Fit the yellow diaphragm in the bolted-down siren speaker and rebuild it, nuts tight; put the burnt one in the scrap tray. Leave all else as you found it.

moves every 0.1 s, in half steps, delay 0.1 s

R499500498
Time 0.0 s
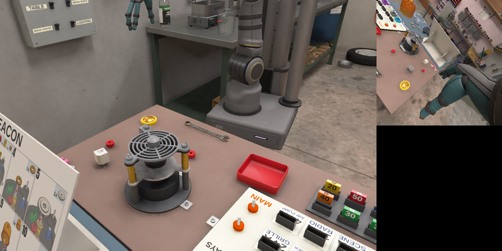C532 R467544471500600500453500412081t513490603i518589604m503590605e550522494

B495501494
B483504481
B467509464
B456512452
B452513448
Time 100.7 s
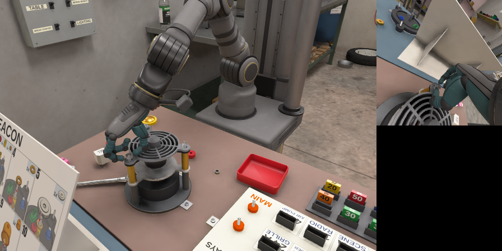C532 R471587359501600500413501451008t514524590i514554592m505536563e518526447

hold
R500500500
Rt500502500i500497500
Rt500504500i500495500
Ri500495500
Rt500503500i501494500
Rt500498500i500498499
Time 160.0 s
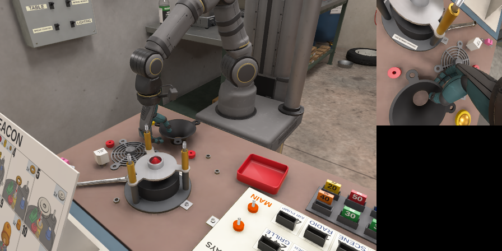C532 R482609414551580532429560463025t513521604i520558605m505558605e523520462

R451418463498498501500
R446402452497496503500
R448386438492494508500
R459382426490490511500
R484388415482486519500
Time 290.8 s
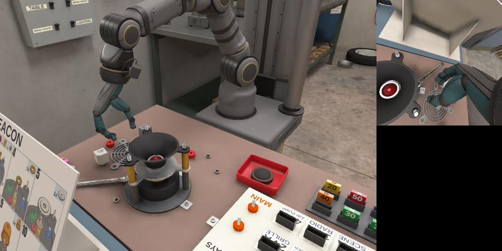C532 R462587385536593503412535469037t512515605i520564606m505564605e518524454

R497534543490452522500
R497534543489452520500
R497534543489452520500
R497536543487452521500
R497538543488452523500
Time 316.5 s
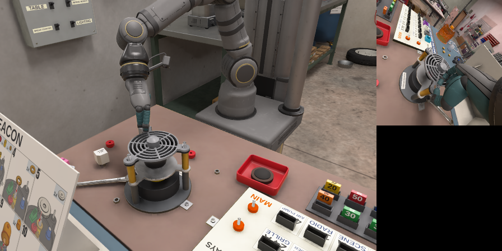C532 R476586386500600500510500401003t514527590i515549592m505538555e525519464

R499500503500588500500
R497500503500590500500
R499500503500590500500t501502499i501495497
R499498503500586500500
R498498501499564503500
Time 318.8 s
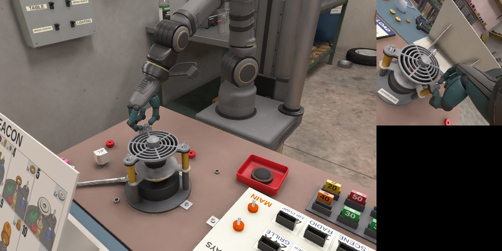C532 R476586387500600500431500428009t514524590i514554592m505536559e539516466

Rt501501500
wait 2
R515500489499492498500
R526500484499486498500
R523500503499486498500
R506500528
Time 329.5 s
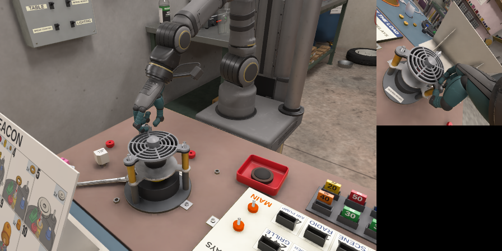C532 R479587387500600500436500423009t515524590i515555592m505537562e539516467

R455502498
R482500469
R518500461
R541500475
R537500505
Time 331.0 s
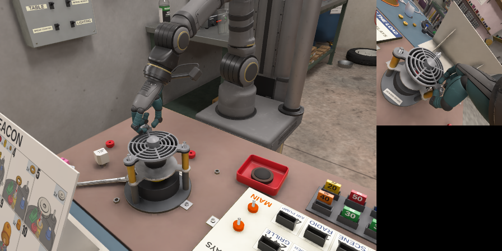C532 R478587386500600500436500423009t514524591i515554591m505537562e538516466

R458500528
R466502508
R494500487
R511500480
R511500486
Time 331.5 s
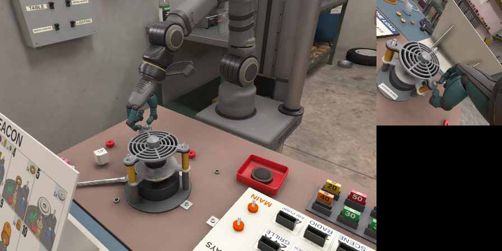C532 R475587388500600500436500423008t515525590i515554591m505537562e538516467

hold
hold
hold
hold
R498482501t499496500i499504500
R497462503
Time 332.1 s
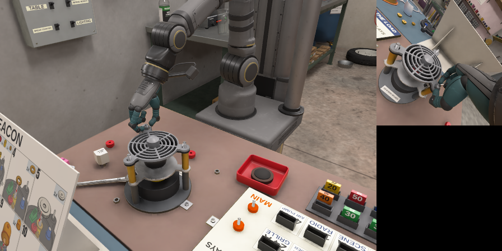C532 R476587387500600500436500423008t515524590i515554591m505537562e538516466

R493446514
R487442525500498500500i500501500
R478438534500492500500
R467442534500482500500
R463462516500470500500
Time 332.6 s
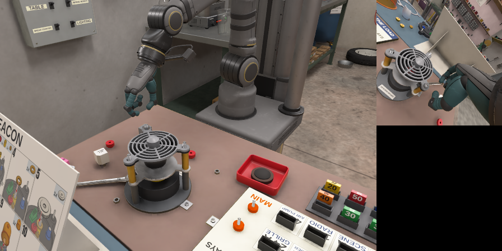C532 R474577391500600500437500422014t514521590i514558591m505537562e541516469

R462490493500462500500
R464520468500456500500
R468540453500452500500
R469552444500450500500
R471556439498450501500e418526453
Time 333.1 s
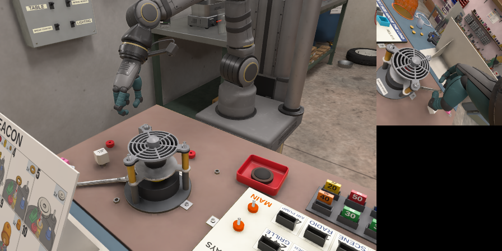C532 R467577388500600500460501408014t514521590i514558591m505537562e534517465

R472560438498450501500e413532456
R472560438498450501500
R472560438498450501500
R472560436499450498500
R472560436500450500500
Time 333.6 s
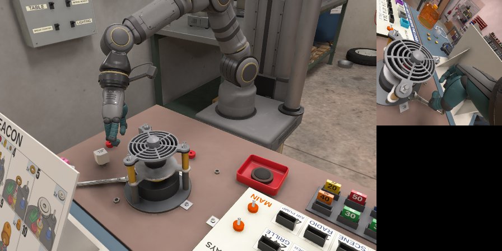C532 R462589375500600500494500400014t514521590i514558591m505537562e518523455

R472560438500450500500
R475562439498450501500
R479566442497452499500
R490574452498458501500
R502580466498464501500
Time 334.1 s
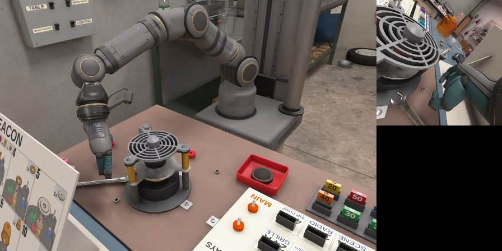C532 R457601363500600500527500404014t514521590i514558591m505537562e502539444

R512570482500476500500
R513554494
R509534500
hold
R503508501
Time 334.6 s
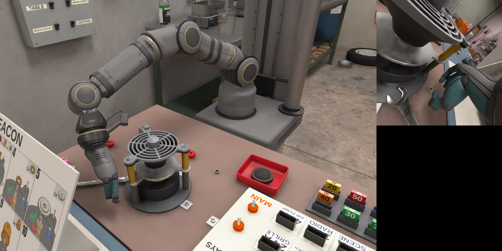C532 R459613360500600500540500408014t514521590i514558591m505537562e497549439

hold
hold
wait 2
R500508500
R500518500
R501524502
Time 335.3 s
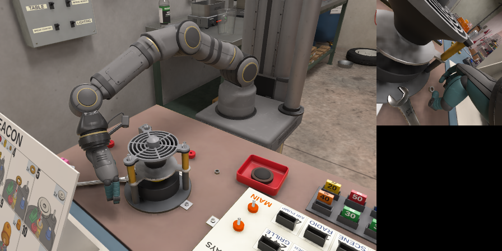C532 R459614360500600500540500408014t514521590i514558591m505537562e497549439

R501526502
R500524500
R500524500
hold
hold
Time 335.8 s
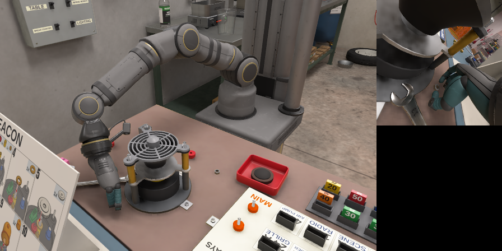C532 R459619360500600500540500408014t514521590i514558591m505537562e496550439

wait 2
Rt501505500i501496500
hold
Ri500496501
Ri500496501
Ri500496501
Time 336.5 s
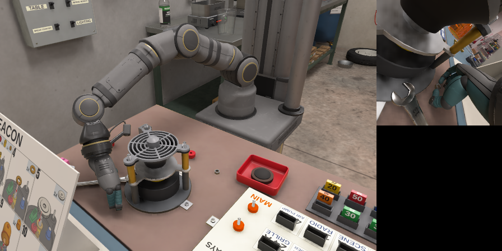C532 R459620360500600500540500408008t515525590i515554591m505537562e496550439

Rt500501500i500495500
Rt500502500i501495500
Rt500503500i501495500
Rt500499500i500500501
Rt500501499i500499499m500500499
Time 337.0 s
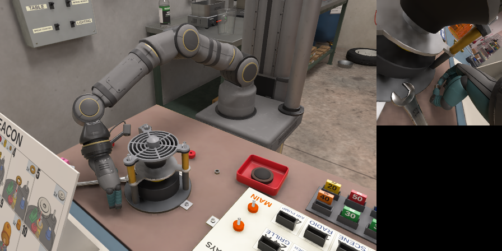C532 R459619360500600500540500408004t515527591i516549591m505537562e496550439

Rt500502498i500498498m500500497
Rt500505498i500497498
Ri500497499m500500497
Rm500500497
Rt501503499
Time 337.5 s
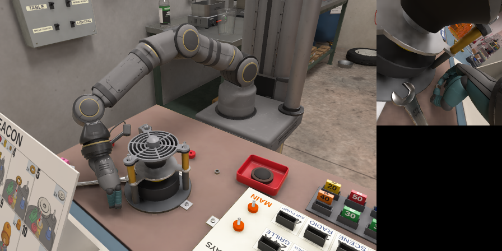C532 R459620360500600500540500408003t515527590i515548591m505537559e496550439

Rm500500497
hold
hold
R498490501m500501498
R498478501
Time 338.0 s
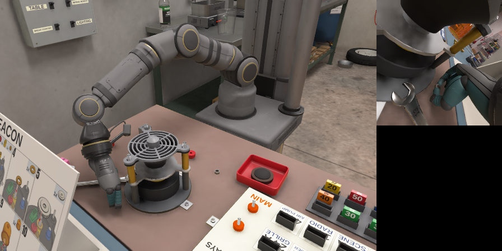C532 R459620360500600500540500408003t515527590i515548591m505537555e496550439

R498468501
R497460499
R490442491500502500500
R485422485500506500500
R496394480500510500500
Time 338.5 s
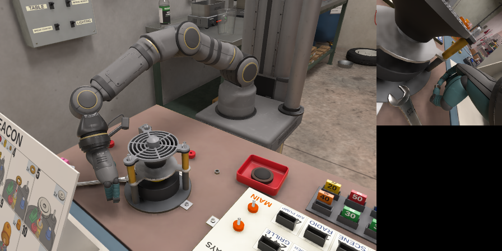C532 R459614360500600500539500408004t515527590i515548591m505538554e497549439

R513374481500516500500
R533360481500520500500
R543358483500522500500
R550374489500520500500
R549402498498518501500
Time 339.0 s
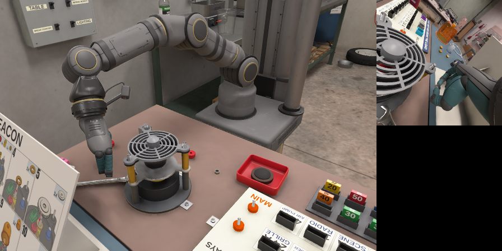C532 R461590356500600500530500405004t515527590i515548591m505538554e502543439

R545448508500514500500
R536490517
R522508514
R511510510
R504506505
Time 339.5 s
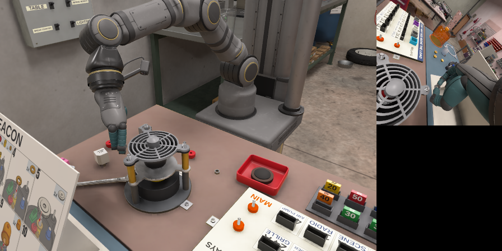C532 R470580357500600500521500402004t515527590i515548591m505538554e510533443

hold
Ri501496498
hold
hold
R501508502
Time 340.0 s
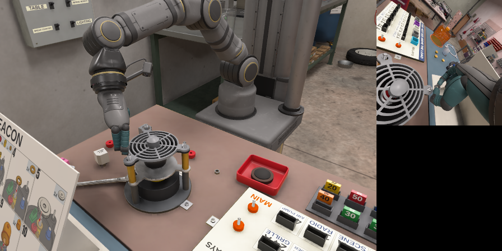C532 R470581358500600500521500402004t515527590i516548591m505538554e510532444

R503518503
R506524504
R505524502
R503522501
R501520502
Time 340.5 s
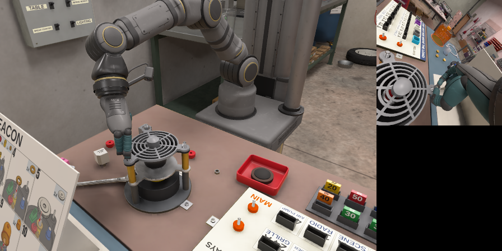C532 R471584358500600500521500402004t515527590i516548591m505538554e510532444

hold
R499508503497504499500
R499504503498526501500
R499500503500554500500
R499500503500574500500
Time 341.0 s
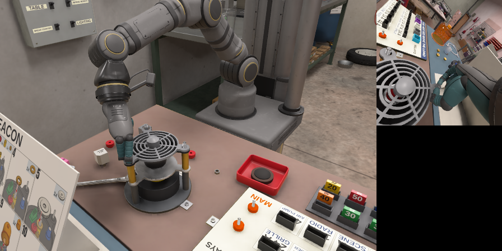C532 R471586358500600500518500402003t515527590i516548591m505538554e511531445

R497498503500586500500
R497498503498590501500
R497498503498590501500
R500498504498590501500
R497498503498586501500
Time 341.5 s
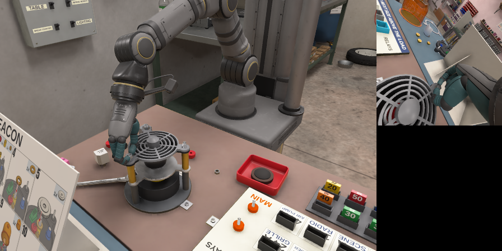C532 R471587358500600501465501406003t515527590i516548591m505538554e522525446

R499496503498564501500
hold
hold
hold
hold
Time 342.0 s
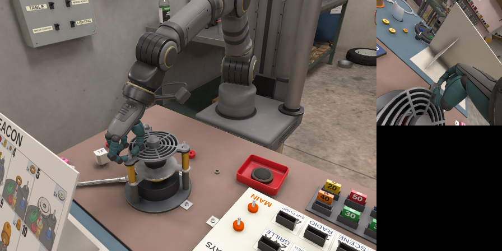C532 R471587358500600500432500427003t515527590i516548591m505538554e529524444

hold
Rt500502500
Rt500501500i500499500
Rt500499500i500501500
R499498503t500499500
Rt500498499i500502499
R498500501500502500500t500497500i500502500
R498500501i500503500
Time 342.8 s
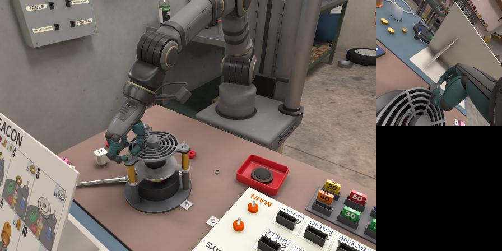C532 R471586358500600500431500427005t515526590i516550592m505538554e529524444

Rt500499500
R498500501500500500500i499503500m500499503
Rt500501500m500500505
Rm500500505
Rt500500501m500500505
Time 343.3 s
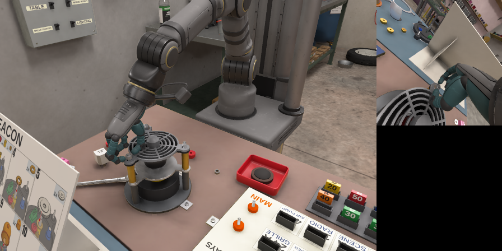C532 R471586358500600500431500428009t515524590i515554592m505537556e529524444

Rm500499504
hold
hold
R515500489500492500500
R526500484500486500500
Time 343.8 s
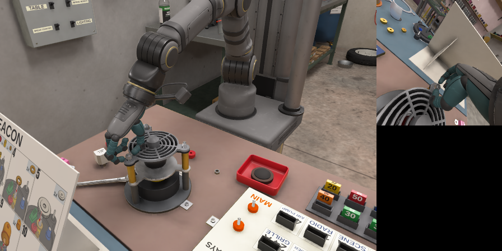C532 R471587358500600500431500428009t515524591i515555592m505536562e529524444

R523500503500486500500
R504498529
R474498536
R453498523
R456500495i500497499
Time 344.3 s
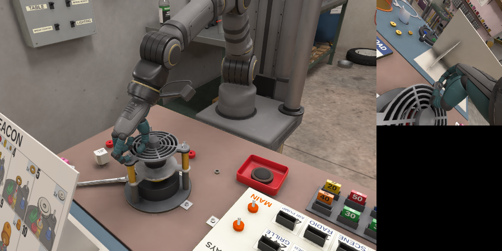C532 R473586360500600500436499423010t515524591i515558592m505536562e530523446

R482500469
R520500461
R542500477
R540500506
R517500534t502503499
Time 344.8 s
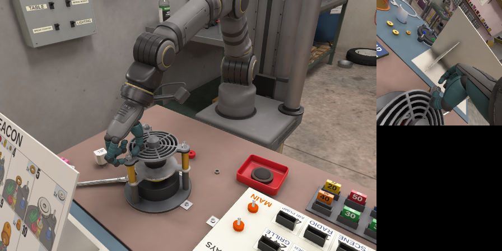C532 R472586356500600500436500423010t514523591i515554591m505536562e528525443

R478500540t501501499
R454498525
R453500499
R482498469
R520500461
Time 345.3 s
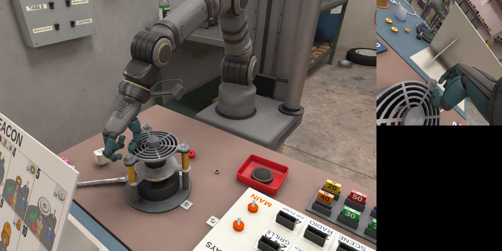C532 R469586360500600500436500423008t515525590i515555591m505536562e528524445

R544500476
R539502504
R516502532
R478500540
R455498527
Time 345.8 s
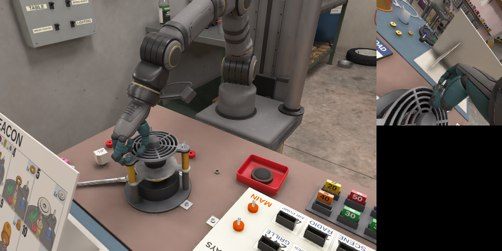C532 R474587359500600499436499423009t515524590i515555592m505536562e530523445

R455500498
R482500469
R520500461
R542500477
R539500504
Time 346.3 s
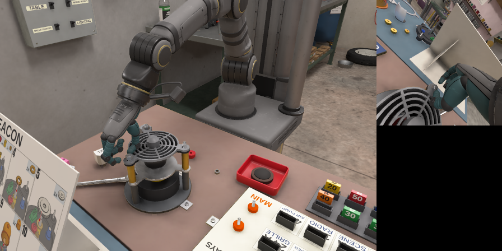C532 R470587357500600500436500423010t512523591i515554591m505536562e527525443

R516502532
R478500540
R455500527
R455500498
R482498469
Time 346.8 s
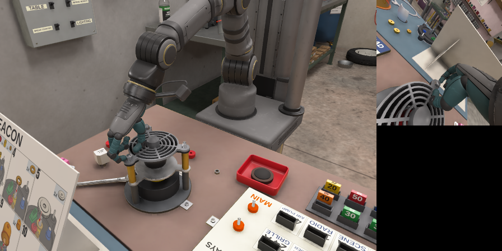C532 R470587361500600500436500423009t515524590i515555592m505536562e529523446

R520500461
R542500477
R539502504
R516502532
R478500540
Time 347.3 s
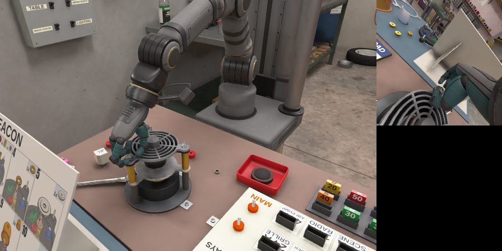C532 R474587357500600500436500423009t515524590i515554591m505536562e529524443

R455498527
R455500498
R482498469
R520500461
R542500477
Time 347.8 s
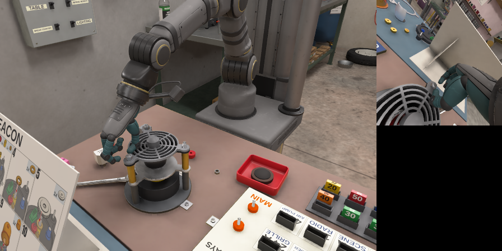C532 R469587358500600500436500423009t514523590i515554591m505536562e527524444

R539502504
R516502532
R478500540
R455498527
R456500500
